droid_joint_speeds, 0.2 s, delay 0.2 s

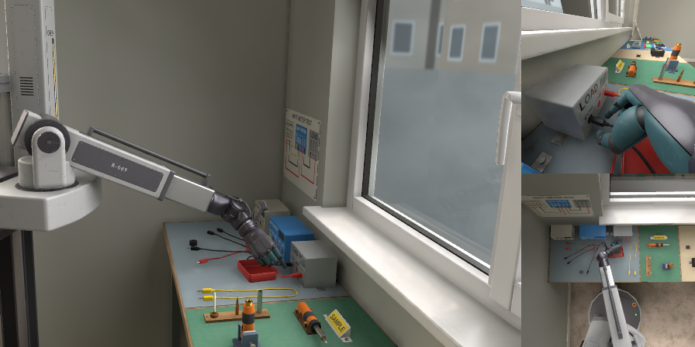R joints -33 65 129 -60 -55 148, 680 244 36, 59 20 -78, 35 -94 2, 10, tips 15 27 122, 15 68 123, 6 36 87, -8 32 78, -18 32 70. Torso joints 690. Base. Camera 767 -1365 678, -10 97 -22, 99 11 4

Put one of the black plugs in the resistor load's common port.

[0.02, 0.05, 0.017, 0.21, -0.12, -0.28, 0.95, 0.000, 0.000, 0.000, 0.000, 0.000, 0.000, 0.000, 0.000, 0.000, 0.000, 0.000, 0.000, 0.000, 0.000, 0.000, 0.000, 0.000, 0.000, 0.00]
